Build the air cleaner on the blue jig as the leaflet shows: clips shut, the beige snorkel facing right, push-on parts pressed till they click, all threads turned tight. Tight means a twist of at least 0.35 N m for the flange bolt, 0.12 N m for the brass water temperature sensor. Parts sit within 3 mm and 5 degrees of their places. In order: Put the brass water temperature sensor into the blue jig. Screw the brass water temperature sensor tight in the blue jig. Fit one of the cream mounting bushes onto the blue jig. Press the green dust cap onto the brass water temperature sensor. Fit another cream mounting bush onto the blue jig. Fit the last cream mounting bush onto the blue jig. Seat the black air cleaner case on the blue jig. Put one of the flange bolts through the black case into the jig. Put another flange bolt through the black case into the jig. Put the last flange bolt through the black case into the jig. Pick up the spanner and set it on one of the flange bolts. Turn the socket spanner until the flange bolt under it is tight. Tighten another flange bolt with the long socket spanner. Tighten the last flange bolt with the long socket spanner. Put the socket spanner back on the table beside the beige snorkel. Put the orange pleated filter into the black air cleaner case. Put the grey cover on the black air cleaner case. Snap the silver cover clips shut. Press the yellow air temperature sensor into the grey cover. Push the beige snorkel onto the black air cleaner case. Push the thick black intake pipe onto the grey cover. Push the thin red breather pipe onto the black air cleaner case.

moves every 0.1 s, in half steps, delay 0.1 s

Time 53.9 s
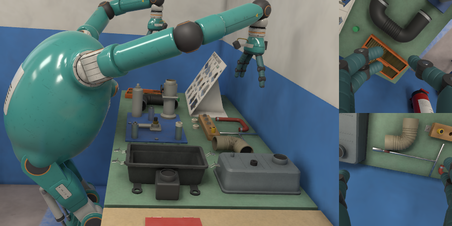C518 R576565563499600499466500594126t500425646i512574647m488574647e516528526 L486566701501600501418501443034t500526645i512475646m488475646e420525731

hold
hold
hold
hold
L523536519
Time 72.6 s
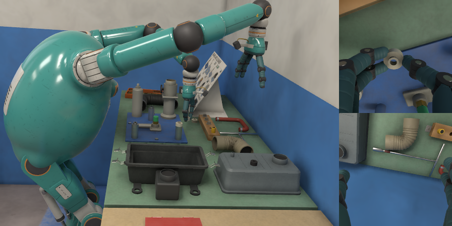C518 R576565562499600500466500594126t500425646i512574647m488574647e516528525 L525625619500600500465500406017t500517645i512483646m488483646e483544676

L416468446501578501500
L412470445500578500500
L416468446500576500500
L418468447501576501500
L416468446500578503500e501480470
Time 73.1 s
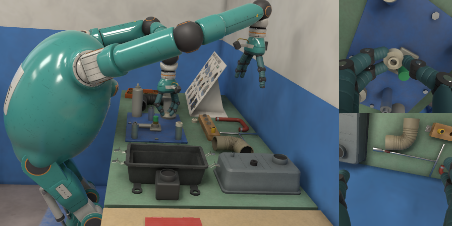C518 R576565562499600499466500594126t500425646i512574647m488574647e516528525 L502616604501600500411501454017t500517645i512483646m488483646e482537674

L415468445499578501500e499482466
L416470446500576500500e500486459
L418470447501576501500e499484455
L428488454500566503500
L439504462499556501500
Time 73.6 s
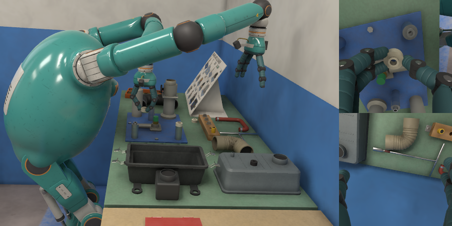C518 R576565562499600500466500594126t500425646i512574647m488574647e516528525 L479607590500600500403500524017t500517645i512483646m488483646e481532663

L467506477500532500500
hold
hold
hold
L501524501497498500500
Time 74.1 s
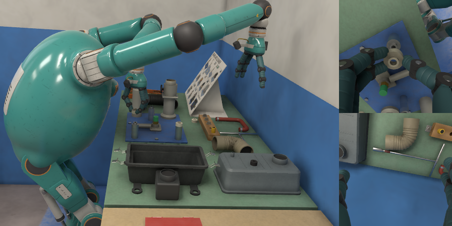C518 R576565562499600499466500594126t500425646i512574647m488574647e516528525 L473608586500600500410500543017t500517645i512483646m488483646e482533658

L504546501
L504546501
L503534500
L500518500
hold
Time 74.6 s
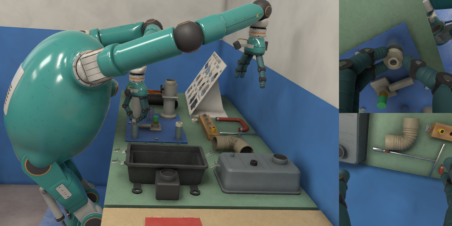C518 R577565562499600500466500594126t500425646i512574647m488574647e516528525 L474618586500600499409500542017t500517645i512483646m488483646e483538658

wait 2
L500502500
L500508500
L500510500
L500510500
L500512500
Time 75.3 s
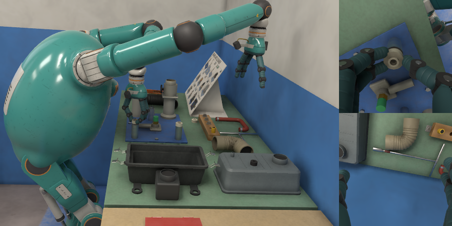C518 R576565562499600500466500594126t500425646i512574647m488574647e516528525 L474619586500600499409500542017t500517645i512483646m488483646e484539657

L500512500
L500510500
L500514500
L500500500
hold
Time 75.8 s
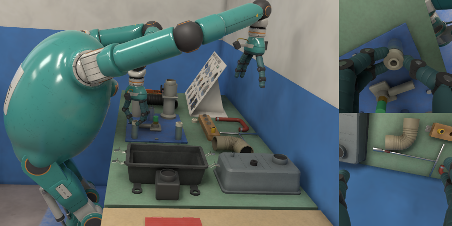C518 R576565562499600499466500594126t500425646i512574647m488574647e516528525 L474621586500600499409501542016t500517645i512483646m488483645e484540657

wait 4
Lt500489496i500509498m500508498
Lt500496499i500503499m500503499
Lt500501500i500499500m500499500
Lt500502500i500498500m500498500
Lt500503500i500497500m500497500
Lt500504500i500496500m500496500
Lt500507500i500494500m500493500
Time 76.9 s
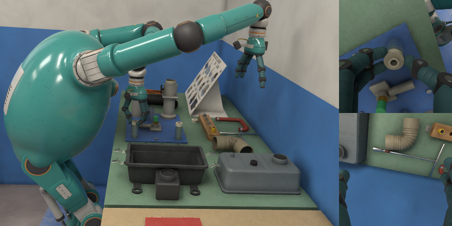C518 R577565562499600500466500594126t500425646i512574647m488574647e516528525 L474621586500600499409500542021t500519645i512481646m488481646e484540657

Lt500505500i500496500m500496500
Lm500497501
hold
Li500499500
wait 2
L515472517500484500500t500503500i500497500m500497500
L535448536500466500500
